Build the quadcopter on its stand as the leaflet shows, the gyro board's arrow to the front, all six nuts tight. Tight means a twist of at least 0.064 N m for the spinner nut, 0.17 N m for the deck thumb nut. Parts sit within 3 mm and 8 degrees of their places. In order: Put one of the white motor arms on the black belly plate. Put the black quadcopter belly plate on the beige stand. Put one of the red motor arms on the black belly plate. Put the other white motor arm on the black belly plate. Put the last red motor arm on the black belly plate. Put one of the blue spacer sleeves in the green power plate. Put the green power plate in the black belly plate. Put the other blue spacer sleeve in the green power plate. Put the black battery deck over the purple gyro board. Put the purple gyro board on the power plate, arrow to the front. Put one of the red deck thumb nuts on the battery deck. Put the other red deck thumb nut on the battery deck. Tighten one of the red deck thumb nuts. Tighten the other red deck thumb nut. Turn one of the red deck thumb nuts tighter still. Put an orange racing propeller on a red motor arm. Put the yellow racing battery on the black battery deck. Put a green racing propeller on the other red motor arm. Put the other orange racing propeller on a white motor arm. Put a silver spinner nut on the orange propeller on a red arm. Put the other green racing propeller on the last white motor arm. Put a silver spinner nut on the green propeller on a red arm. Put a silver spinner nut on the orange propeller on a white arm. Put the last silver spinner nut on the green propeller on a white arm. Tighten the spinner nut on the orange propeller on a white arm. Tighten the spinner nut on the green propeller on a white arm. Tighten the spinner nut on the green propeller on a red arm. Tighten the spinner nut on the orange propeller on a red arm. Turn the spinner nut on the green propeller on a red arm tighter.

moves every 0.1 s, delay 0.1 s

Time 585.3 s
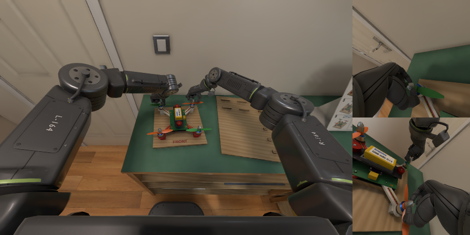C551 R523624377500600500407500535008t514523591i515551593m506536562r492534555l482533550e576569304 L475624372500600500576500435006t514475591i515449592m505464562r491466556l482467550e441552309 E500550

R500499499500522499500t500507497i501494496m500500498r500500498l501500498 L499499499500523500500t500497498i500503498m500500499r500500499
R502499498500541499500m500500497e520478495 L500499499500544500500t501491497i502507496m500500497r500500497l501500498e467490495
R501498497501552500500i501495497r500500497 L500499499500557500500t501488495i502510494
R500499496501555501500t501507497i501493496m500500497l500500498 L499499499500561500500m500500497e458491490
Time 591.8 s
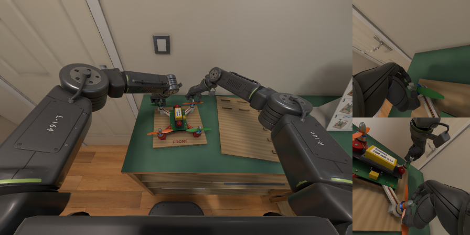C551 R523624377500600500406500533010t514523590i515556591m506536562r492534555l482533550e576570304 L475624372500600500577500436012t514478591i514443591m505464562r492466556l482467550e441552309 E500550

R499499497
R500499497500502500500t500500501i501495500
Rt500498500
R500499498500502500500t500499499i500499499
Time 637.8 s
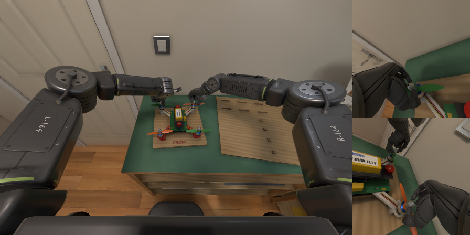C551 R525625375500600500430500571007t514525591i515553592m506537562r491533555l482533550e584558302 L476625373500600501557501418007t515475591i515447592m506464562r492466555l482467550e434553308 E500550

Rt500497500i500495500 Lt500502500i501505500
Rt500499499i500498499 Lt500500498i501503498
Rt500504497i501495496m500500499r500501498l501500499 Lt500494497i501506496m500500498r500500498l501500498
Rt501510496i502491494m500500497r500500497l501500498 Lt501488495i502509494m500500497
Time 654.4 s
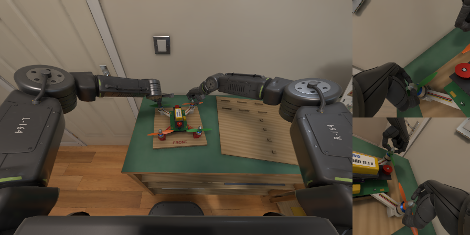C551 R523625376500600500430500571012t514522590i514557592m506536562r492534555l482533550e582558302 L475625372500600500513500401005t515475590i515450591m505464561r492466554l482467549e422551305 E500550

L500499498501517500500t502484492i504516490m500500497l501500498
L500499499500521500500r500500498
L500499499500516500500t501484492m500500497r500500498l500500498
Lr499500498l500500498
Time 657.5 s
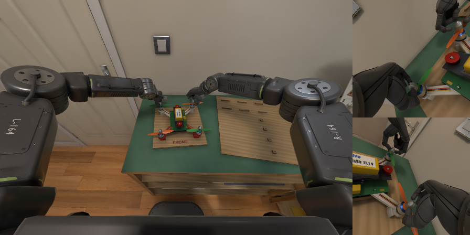C551 R523625376500600500430500571012t514522590i514557592m506536562r492534555l482533550e582558303 L475625372500600500483500401007t514477591i515449592m505464562r492466555l482467550e418550303 E500550

Lt501491496i501507495m500500497r500500497l500500498
L500499498501502500500
L501499499500509500500t501492497i501508496m500500497l501500498
L501499499500516500500m500500497r500500498l501499498e498499499
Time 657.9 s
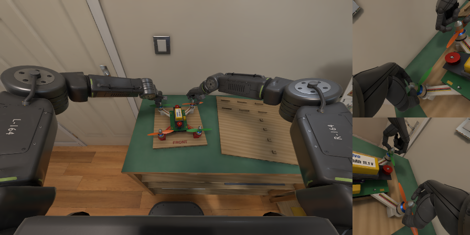C551 R523625376500600500430500571012t514522590i514557592m506536562r492534555l482533550e582558302 L475625372500600500482500402005t514475590i515450591m505464559r492466553l482467548e417550303 E500550

L501499499500521500500t501492497i502509496r500500498
L501499499501522499500m500500497r500500498l500500498
L500499499501516499500t501492496r500500498l500500498
Lt500493497i501508496m500500497r500500498
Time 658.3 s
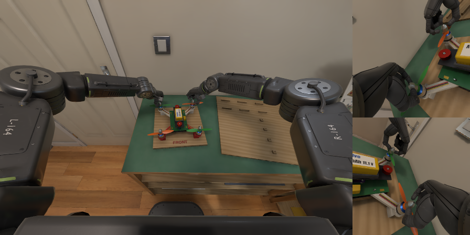C551 R523625376500600500430500571012t514522590i514557592m506536562r492534555l482533550e582558302 L475625372500600500459500409005t515474590i516450592m505464556r492466550l483467546e416551302 E500550

L500499498500503500500r500499498l500500498
hold
Lm500499499l500499499
Lr499499499
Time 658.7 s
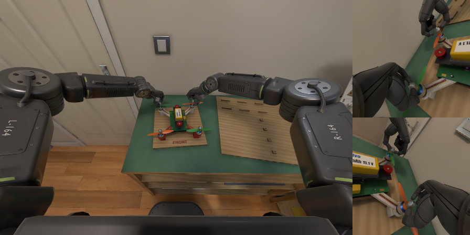C551 R523625376500600500430500571012t514522590i514557592m506536562r492534555l482533550e582558302 L475625372501600500455500411005t515474590i515450592m505463553r492465548l482466543e415551302 E500550

hold
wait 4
L500499498500505500500
L500499498500509500500
L500499498500508500500
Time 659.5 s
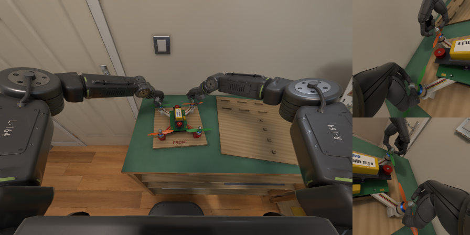C551 R523625376500600500430500571012t514522590i514557592m506536562r492534555l482533550e582558302 L475625372500600500451500413005t515474590i515450592m505463553r491465548l482465543e415551302 E500550

hold
hold
Lt499492497i502510495r500499499l500499499
Lt499490496i503511493
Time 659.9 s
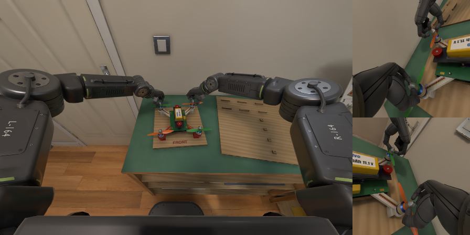C551 R523625376500600500430500571012t514522590i514557592m506536562r492534555l482533550e582558302 L475625372500600500448500415005t516474590i515450592m505463553r491465547l482465543e415552302 E500550

Lt499492497i502509495
L500500498t500497499i499504498l500501501
Lt500501500i495499500r500501501
L499500499500499500500t501502500i498498500
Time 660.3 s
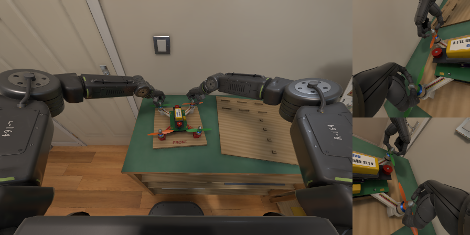C551 R523625376500600500430500571012t514522590i514557592m506536562r492534555l482533550e581558303 L475625372500600500448500415005t515474590i516450592m505463553r491464547l482465543e414552302 E500550

L498500499500498500500t501502500i499498500
Lt500503500i499498500
L500499498t500504500i499496500
Lt500502500
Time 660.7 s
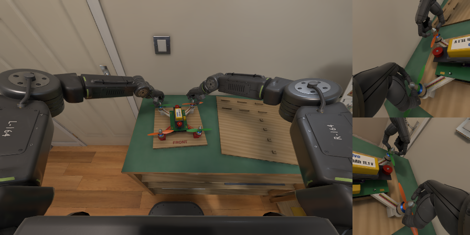C551 R523625376500600500430500571012t514522590i514557592m506536562r492534555l482533550e582558302 L475625372500600500449500414011t516478590i515447592m505463553r492465548l481466544e415552302 E500550

Li500496500m500501503r500500502l501501502
Lt499499500m500500505r500502503l501501503
Lm500500505r500501505
Lm500500505r500500503
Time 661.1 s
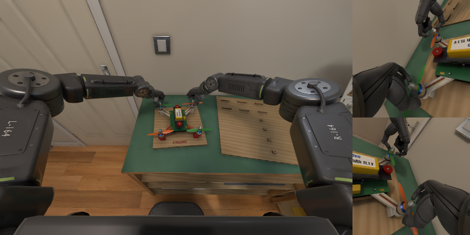C551 R523625376500600500430500571012t514522590i514557592m506536562r492534555l482533550e582558303 L475625372500600500449500414013t515478590i515443592m505463557r492466551l482467546e415551302 E500550

Lm500500504r500501502l500500501
L501499499m500500503r500500502l500500501
Lm500500502l500500501
Ll500500501
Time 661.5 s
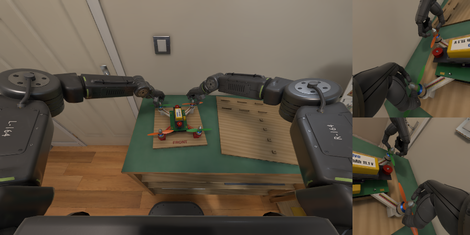C551 R523625376500600500430500571012t514522590i514557592m506536562r492534555l482533550e582558303 L475625372500600500449500414012t515478590i515443592m505463562r492466555l482467548e415552302 E500550

Lr500500502l500500501
Ll500500501
Ll500500501
Rt500496500i500504500 Lt499504500i499497499l500500501
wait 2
Ll501500501
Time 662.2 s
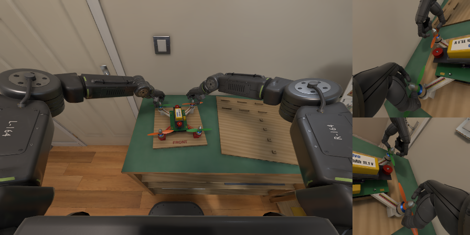C551 R523625376500600500430500571017t514519590i514561592m506536562r492534555l482533550e582558303 L475625372500600500449500414017t514482590i514440591m505463562r492467556l482467549e415552302 E500550

R500494498 L500495499
R500485498 L500486498
R500472497500499500500 L500473496500499500500e498484497
R500460495500497500500 L500461491500497500500e495476494
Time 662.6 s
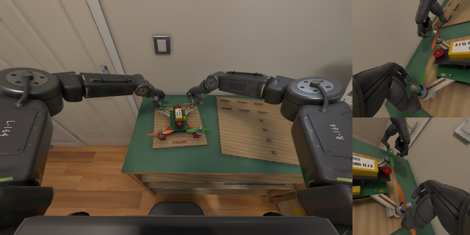C551 R523621376500600500429500571018t514518590i514561592m506536562r492534555l482533550e583555302 L475621372500600500449500414018t514482590i514440591m505463562r492467556l482467550e414549301 E500550

R500459491500492500500 L501460481500492500500
R501467485500485500500 L503467466500486500500
R501479481500480500500 L504479455500481500500
R502490479500478500500 L505489449500479500500
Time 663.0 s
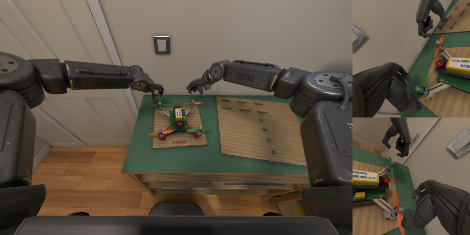C551 R524608371500600501418500557018t514518590i514561592m506536562r492534555l482533550e586552300 L476609360501600501465501406018t514482590i514440591m505463562r492467556l482467550e410539297 E500550

R502496479500477500500 L505496447499478500500
R501499479499477500500 L505499447499477500500e500490497
R501500479499477500500 L505499447499477500500e505491500
R501500479500477500500 L505500446500477501500e509493503
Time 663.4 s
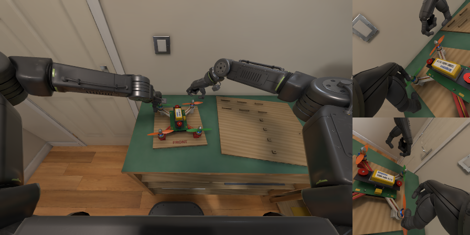C551 R524608365500600500407500535018t514518590i514561592m506536562r492534555l482533550e589555299 L478608345501600500488500401018t514482590i514440591m505463562r492467556l482467550e409535295 E500550

R501500478500477500500 L504504447500478501500e513496506
R501499478500477500500 L504512450500479501500e521493509
R501499478499478500500 L503520459499483500500e528493511
R502500479499478500500 L503524473499489500500e529493510
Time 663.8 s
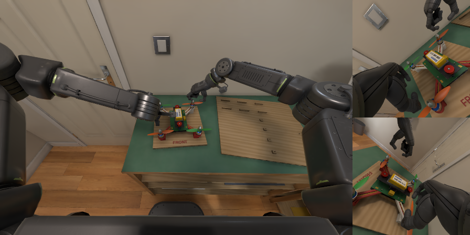C551 R524608358500600501400500509018t514518590i514561592m506536562r492534555l482533550e591558298 L479612328501600501513501401018t514482590i514440591m505463562r492467556l482467550e414533298 E500550

R501499479499477500500 L501521486499494500500e522496508
R501500479499477500500 L500512494
R500499478500477500500
R500500478500478500500
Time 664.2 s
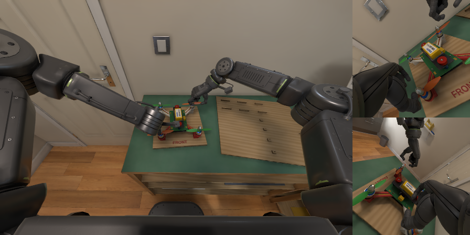C551 R525609350500600501403500478018t514518590i514561592m506536562r492534555l482533550e591559298 L479617325501600500518500402018t514482590i514440591m505463562r492467556l482467550e420532300 E500550

R501499478500478500500e496498502 Le500501500
R501499479499477500500e495494503
R501499479499477500500e493489504 Le500501500
R501500479499477500500e493487503
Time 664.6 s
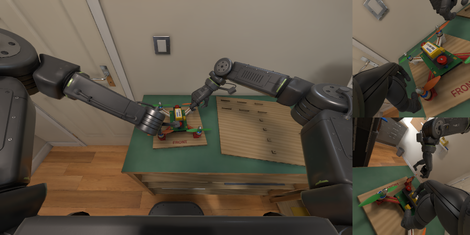C551 R525609344499600500411499455018t514518590i514561592m506536562r492534555l482533550e590558299 L479617325501600500518500402018t514482590i514440591m505463562r492467556l482467550e420532300 E500550

R501500479500477499500e493487503
R501499478500478499500e494489503
R500499478500478499500e492483503
R500499478500477500500e489478504
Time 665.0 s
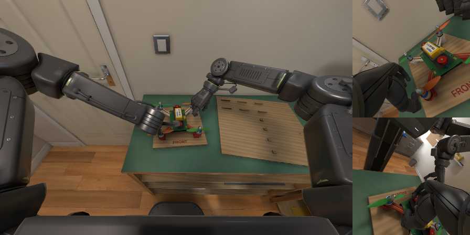C551 R526609337500600500426500432018t514518590i514561592m506536562r492534555l482533550e588552299 L479617325501600500518500402018t514482590i514440591m505463562r492467556l482467550e420532300 E500550

R501504479500477500500e487478504
R502511480499478500500e488487504
R501519483499482500500e488495505
R501523489500489500500e489501506
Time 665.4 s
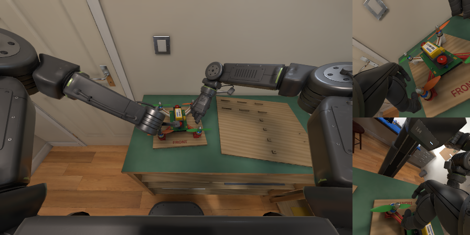C551 R526612330499600500446500416018t514518590i514561592m506536562r492534555l482533550e585547300 L479617325501600500518500402018t514482590i514440591m505463562r492467556l482467550e420532300 E500550

R500520494500494500500
R500512497
hold
hold
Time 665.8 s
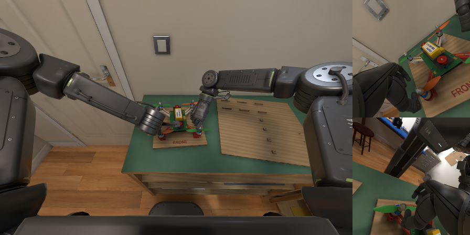C551 R526617329499600500451499413018t514518590i514561592m506536562r492534555l482533550e583548301 L479617325501600500518500402018t514482590i514440591m505463562r492467556l482467550e420532299 E500550

hold
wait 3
R501504498 L500505499
R501509497 L500510499500500501500
R501513497500501499500 L500514499
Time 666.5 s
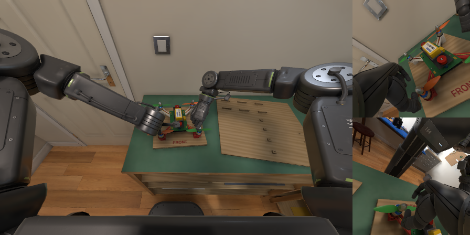C551 R526619329499600500451500413018t514518590i514561592m506536562r492534555l482533550e583548301 L479619325500600500518500402018t514482590i514440591m505463562r492467556l482467550e420533300 E500550

R501513498 L500514499
R501513499 L500513499
R500511499 L499511499
R500508498 L499507499
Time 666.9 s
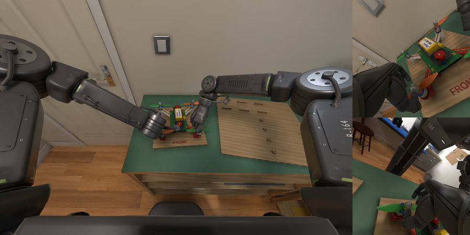C551 R527623328500600500450500413018t514518590i514561592m506536562r492534555l482533550e583551302 L479623325500600500518500402018t514482590i514440591m505463562r492467556l482467550e421537302 E500550

hold
L500501498
Rt500503500i500497500 Lt500497500i500502500
Rt500501500i500498500 Lt500498500
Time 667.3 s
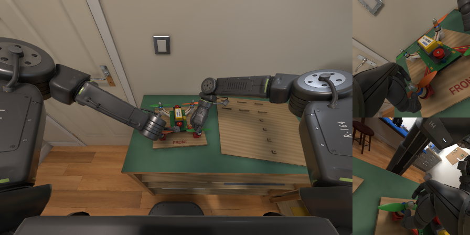C551 R527624328500600500450500413017t514519590i514560592m506536562r492534555l482533550e583552302 L479624324500600500518500402017t514482590i514440591m505463562r492467556l482467550e421537302 E500550

Rt500505499i500495498m500500499r500500499l500500499 Lt501492498i501507498m500500498r500500498l500500499
Rt500501500i500499500m499500500r500500501l501500500 Lt500498500i500501500m500500501r500499500l500501500
Rt500503499i501496499m500500499r499500500l500500499 Lt501494498i501506498m500500499r500500499l500500499
Rt500499501i500500501m500500501r500500501l500500501 Lt500502501i500499501m500500501r500500501l500500501
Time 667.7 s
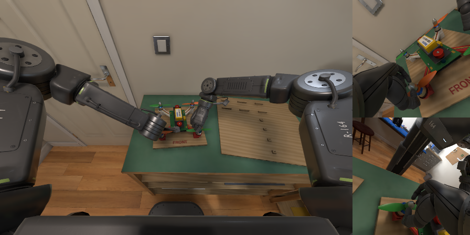C551 R527624328500600500450500413012t514522590i514557591m505536562r492534555l482533550e583552302 L479624324500600500518500402010t514476589i515444590m505463562r492466555l482467550e421537302 E500550

Rt500501500i500498500l500499500 Lt500499500i500503500r500500499l500499500
Rt500500501i500501501l500500501 Lt500503502i500497502r500500501l500500501
Li500498501
Ri500501500
hold
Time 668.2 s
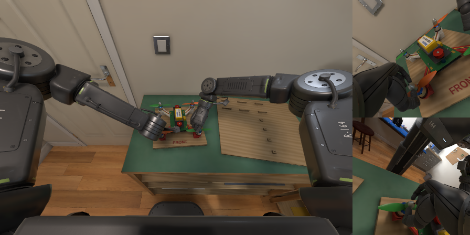C551 R527624328500600500450500413011t514522591i515557591m505536562r492534556l482533551e583552302 L479624324500600500518500402012t514478591i515443592m505463562r492466556l482467550e421537302 E500550

hold
Rt500505500i500495500l500500499 Lt500495499i500505500
R499499499 L500500499500501500500
R499499499500501500500 Li500505500
R499499499500502500500t500498499i501495500 L499499500500502500500t500502500i501505500
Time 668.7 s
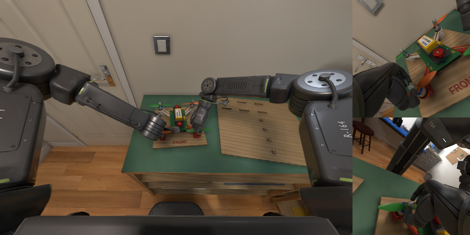C551 R527624328500600500450500413007t514525591i515552591m505536562r492534556l482533550e583552302 L479625324500600500517500402007t514475590i515448592m505463562r492466556l482467550e421537302 E500550

Rt500498499i501495500 L499499500i501505500
R500500499501505500500e502498499 L499499499501506500500t500499499i500502499r500500499e498497498
R500500500501523500500t500502499i500498499 L500500499500524499500t501493497i501506496m500500498r500500498l500500498e480501492
R501500500501545500500t501508497i501494496m500500498r500500498l500500498e533501482 L501500499500544499500t501491497i501507495m500500497r500500497e453515483
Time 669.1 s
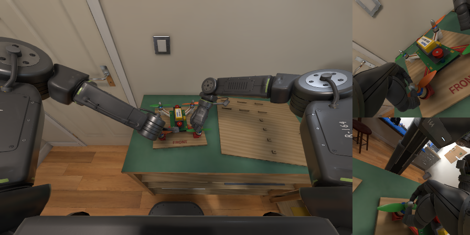C551 R527624328500600500442500419007t514524590i515550592m505536563r492534556l482533550e585551301 L479625325500600500508500400006t514475590i515450592m505463562r492466555l482467550e419537301 E500550

R501499500500560500500t501512495i502490493m500500497l501500498e545506474 L500499499500559500500t500494498i501506497l501500498e437529474
R501499500500565501500i502489493r500500497 L500499499500565500500t500494498i501507496m500500497r500500498l501500498e440532471
R502499499500565501500t501512495i502488493m500500497l501501498 L499500499501565500500t501493497i502509495r500500498e454523474
R502499499500563501500m500500497r500500498e526482476 L500500499500563498500t500492497i502511494m500500497r500500498l500500498e481499486
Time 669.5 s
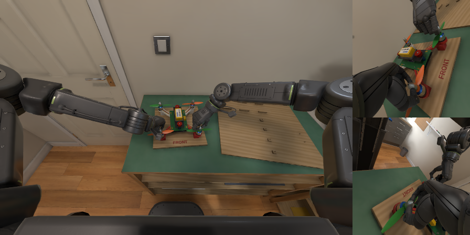C551 R527625329502600500402502478005t515526590i515550592m505536559r492534553l483533547e599549292 L480625325498600498439498421004t515473589i515449592m505463558r492466552l483467547e400545293 E500550

R502499498500551502500r500500498l500500498 L500499499501552497500i502512493r500500498l500500498
R501499498500538502500m500500497r500500498l500500498 L500498501501538497500m500500497r500500498e511476502
R501499497500528502500 L500498501502527498500r500500498l500500498
R500499497500524501500m500500497r500500498l500500498 L500498501502522499500m500500498r500500498
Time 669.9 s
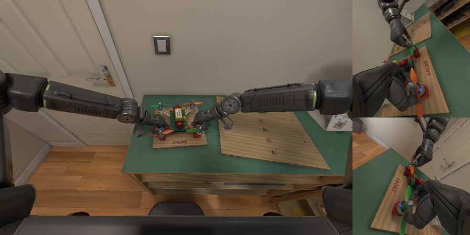C551 R527624329500600500405500530004t515527590i516551592m505536556r492533551l482534545e601540288 L479625325500600499407499462004t515473589i515449592m505463555r492467550l482467545e401539292 E500550

R501499497500522500500e481468504 L500498500501522499500m500499498r500499498l500499498
R500500496499522499500e496490500 L499499500500523499500
R499501495499531499500t501510495m500501499r499501498l500501499e524535492 L500499499500533500500t500490496i503514493
R501500497500545500500e531557490 L501499499500545500500
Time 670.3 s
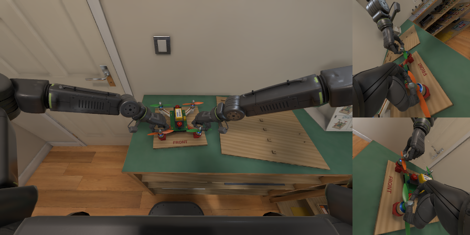C551 R527625328501600498417502556004t514527590i516551592m505537554r492534549l482534544e600537288 L480625325499600500400499491005t515473590i515449592m505462553r492466548l482466543e400548292 E500550

R504499500502558500500 L502499498499556499500i503514492r499499499l500499499
R504498501503565500500 L501499498499563498500e529528522
R503499500503568500500e477521523 L501499497499566498500
R502499499502568500500t501509496r500501500e458501533 L501499497499567499500i503513492r500499500e551503526
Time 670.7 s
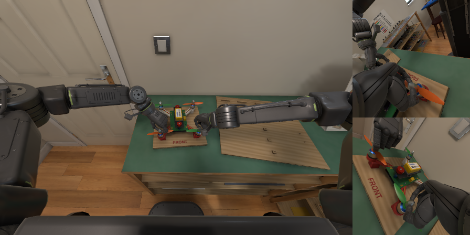C551 R528625328501600498475502597004t516527590i516551592m505537553r491534548l482535543e602551290 L480625325500600500418500558005t514473590i515449592m505462553r491465547l482465543e407558298 E500550

R501499499502553500500t500504498i501494497e457487530 L501499498499553499500t500495498i501506497e546494521
R501499499502530500500t499500500i500501500r500499500e470483518 Lt501500500i500499500r500501500
R501499499502498500500i500502500r500499500 L501499499500498500500t501501500r500501500
R500499500500467500500t500499500i500503500 L500499499501467501500t500502500i500498500e477494489
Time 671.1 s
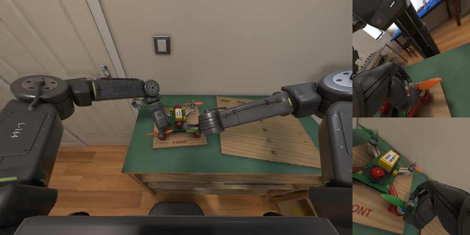C551 R528624328499600500518500598006t515526590i516552592m505537553r492534548l482535543e592547297 L480624325501600499450501586006t515474590i515448593m505462553r492465547l482465542e417556303 E500550

R500499500500445499500t500498500i500503500e537503473 L500499499501446501500t500503500i500498500
R500499500500435500500t500496501i500504500e540506469 L499499500500436500500t500504500i500497500
R501499499500435500500t499496500e534511472 L499499500500436499500t499504500i499496500
R500499499501440501500t499498500i499503500m500500502r500500501l500500501 L499499500500440499500t499502500i499496499m500501502r500500501l500500501
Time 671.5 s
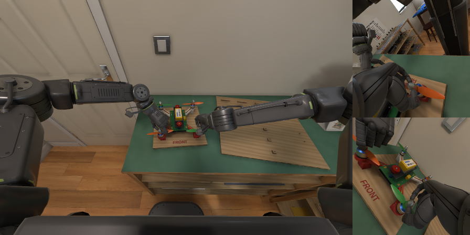C551 R528625328502600498444503583012t515522590i516556592m505537553r492534548l482535543e603548288 L480625325499600500404499527013t514479590i514444592m505462553r492465547l482465542e404551297 E500550

R499498500501446502500t499500500m500500505r500500503l500499503 L499498499500446499500t500499500m500501505r500501505l500502504e487471486
R499497502502458503500i499501499m500499506r500499503l500499502e494479501 L500498499500458498500t501499500i500499499r500500504l500501503
R499496503502470503500i499500499m500500505r500500505l500499504e495490502 L500498498500470498500m500500505r500500503l501501505
R499497502501479502500m500500504e502507500 L501499498501479499500m500500505r500500502
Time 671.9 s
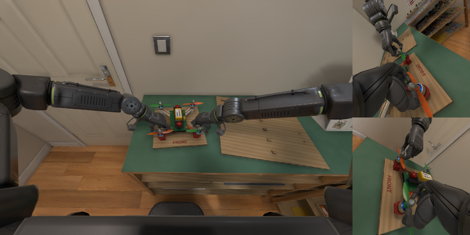C551 R528624329501600500412501547012t514522590i515557592m505537560r492533552l482533547e604543286 L480625325500600500402500478012t514478590i514443591m505463559r492466552l482467547e403540293 E500550

R500499501501482501500l501499503 L500499499501482500500l501501503e524463503
R500499499500482500500m500500502r500500502 L500499498500482500500r500500502l500501502e520472502
R500499499500482500500l500500501 L499499497499482500500r500500502l500500501e506490500
R499499499500482500500l500500501 L500499497499482499500l500500501e488511497
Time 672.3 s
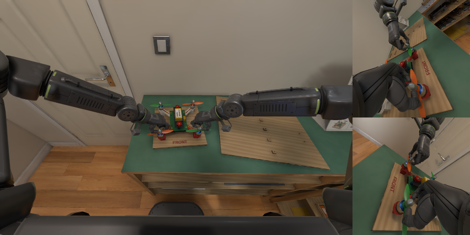C551 R527624329501600500404501529012t514522590i514557591m505537562r492533555l482533549e604547287 L479625325500600500408500461012t515478590i514443591m505463562r492466554l482467549e408530293 E500550

R498500499500473500500 L501500497500474500500r500500502
R498500499500457500500 L499500498500458500500
R498499498500443501500e479527521 L497499501501442500500m500500501
R498499498500435501500 L496499501502434500500
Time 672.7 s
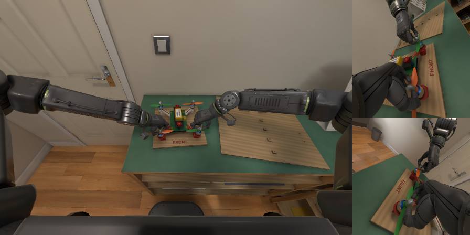C551 R527624329501600500403501475012t514522590i514557591m505537562r492533555l482533550e603555290 L479625324499600498441498419012t515478590i514443591m505463562r492466556l482467550e399546292 E500550

R498499497500433501500e459513531 L499498500503432500500e526527522
R499499498500432501500e450498533 L501498499502432500500e548500531
R499499499499445500500e453487529 L501499498502444500500e551486528
R500499499500466500500 L500499499502466501500
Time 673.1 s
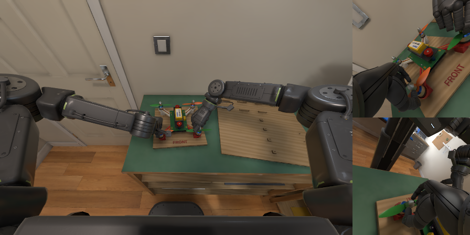C551 R527625328499600500440499420012t514522590i514557591m505537562r492533555l482533550e588557300 L479625325501600500505500400012t515478590i514443591m505463562r492466556l482467550e410550300 E500550

L499499498
hold
R500499499
R500499499500500499500
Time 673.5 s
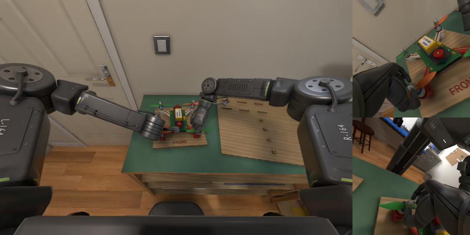C551 R527624328499600500451500413012t514522590i514557591m505537562r492533555l482533550e585555301 L479624325500600501518501402012t515478590i514443591m505463562r492466556l482467550e415548302 E500550

R500500500
hold
hold
R500499498500501500500t500505500i500495500 Lt500495500i501505500e504494501
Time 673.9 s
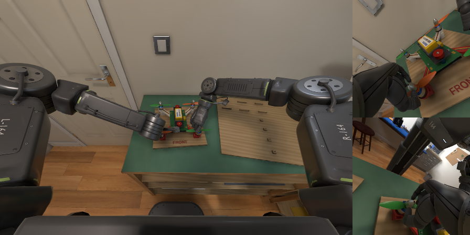C551 R527624328500600500451500413012t514522590i514557591m505537562r492533555l482533550e584555301 L479624325500600501518501402012t515478590i514443591m505463562r492466556l482467550e415548302 E500550

Re497494501 L500500499499501500500
R500500499500502500500i500495500 Le503493500
Ri500497500 L500499499500502500500i500505500
R500499500501502500500t500498499i500498499 Lt500502500i500501500
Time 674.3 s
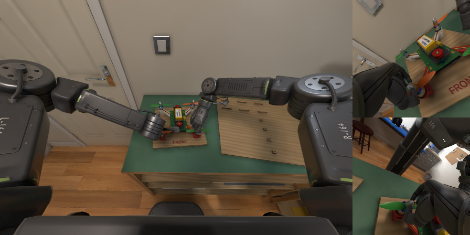C551 R527624328500600500449499414006t514526590i515553592m505537562r492533555l482533550e584553302 L479624325500600500517500401006t515474591i515447592m505463562r492466556l482467550e416546302 E500550

R500499500501505500500t500503498i501494497m500500499r500501499l500501499 L499500499500505500500t500499498i500504498m500500498r500500498l500500499
R501500500500524499500t501508496i502490494m500500497r500500497l501500498 L499500500500524500500t500497498i501504497m500500497l501500498
R501500500500544500500t501509496i502488494l501500498e530495483 L500500500500545500500t500495498i501506497r500500497
R501499500500559500500t501509496i502488494m500500497r500500498l501500498 L500499499500560500500t500494498i501507497m500500497l501500498e458498475
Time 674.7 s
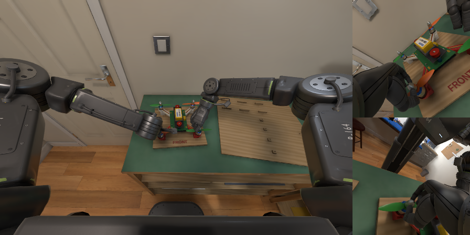C551 R527624328501600500430501428004t514527589i515552591m506537560r492534553l482533548e589553299 L479625325500600500493500400005t515474589i515449591m505463560r492466554l483467548e410545299 E500550

R502499500500565500500t502509496m500500497r500500498l500500498 L500499499500565500500t500493498i501507497m500500497r500500498l500500498e457502473
R502500500500565501500r500500498l500500498e536490472 L500500499500566499500t501492497i502509496r500500498l500500498e467503477
R502500499500562501500m500500497r500500498l500500498e530492474 L501500498500564498500t501491497i502511495m500500497r500500498l500500498e491482489
R502500499500552502500r500500498 L501499499500553498500t501491496i503512493r500500498l500500498e515463500
